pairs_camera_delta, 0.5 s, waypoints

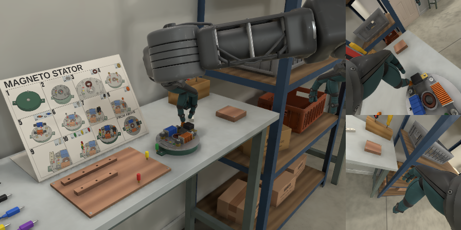R 501 -37 1113, -1 91 41, -27 -40 88, 86, tips 15 -4 125, 24 97 125, 6 98 125, -10 40 66. L 46 5 1109, -1 91 41, -70 29 -66, 10, tips 16 -29 125, 15 -65 126, 7 -44 74, -10 -40 66. Base. Camera 529, 1 -91 -41

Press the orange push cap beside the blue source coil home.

R: position x=+1 y=+0 z=+0 rotation rx=-0.1 ry=-0.1 rz=-0.3 grip=-1 thumb thumb_x=+0 thumb_y=+0 thumb_z=+0 index index_x=+1 index_y=+0 index_z=+0 middle middle_x=-1 middle_y=+0 middle_z=+0 ring ring_x=+0 ring_y=+0 ring_z=+0 | L: position x=+1 y=+15 z=+6 rotation rx=+0.0 ry=+0.1 rz=+0.0 grip=-1 thumb thumb_x=-3 thumb_y=+0 thumb_z=+0 index index_x=-1 index_y=+0 index_z=+0 middle middle_x=+0 middle_y=+0 middle_z=-1 ring ring_x=+0 ring_y=+0 ring_z=+0 | base forward=+0 left=+0 turn_left=+0.0
